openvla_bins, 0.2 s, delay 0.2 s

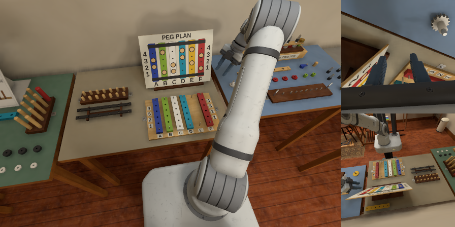R 264 -223 863, -36 64 68, 61 71 -35, 40. Base. Camera 675, 0 -55 -83

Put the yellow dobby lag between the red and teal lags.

124 111 145 126 133 151 93 128 128 128
